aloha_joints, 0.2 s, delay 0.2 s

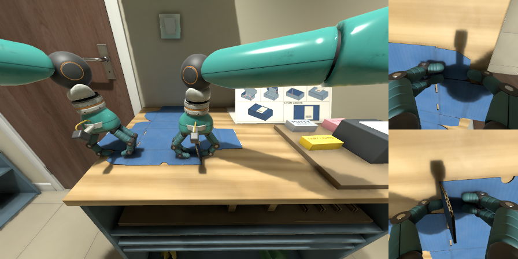R joints 76 21 -72 68 72 -80 -28, 494 -3 1, 0 2 -100, 1 100 2, 31, tips 0 -25 129, 12 23 130, -12 23 130. L joints 65 55 -68 86 82 -70 -46, 496 227 7, 1 -14 -99, -1 99 -14, 40, tips 0 33 132, 12 -23 130, -12 -24 130. Torso joints 480. Base. Head 0 31. Camera 197 0 277, 85 0 -52, 0 -100 0
[1.137, 0.963, -1.189, 1.501, 1.431, -1.223, -0.810, 0.32, 0.000, 0.033, 0.132, 0.012, -0.023, 0.130, -0.012, -0.024, 0.130, 1.334, 0.370, -1.264, 1.193, 1.259, -1.388, -0.482, 0.25, 0.000, -0.025, 0.129, 0.012, 0.023, 0.130, -0.012, 0.023, 0.130, 0.480, 0.000, 0.000, 0.000, -0.002, 0.549]

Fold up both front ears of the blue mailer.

[1.094, 0.997, -1.081, 1.519, 1.595, -1.171, -0.911, 0.21, 0.000, 0.021, 0.129, 0.012, -0.024, 0.130, -0.012, -0.024, 0.131, 1.331, 0.367, -1.267, 1.184, 1.258, -1.383, -0.488, 0.25, 0.000, -0.024, 0.129, 0.012, 0.026, 0.133, -0.012, 0.025, 0.132, 0.479, 0.000, 0.000, 0.000, 0.000, 0.548]
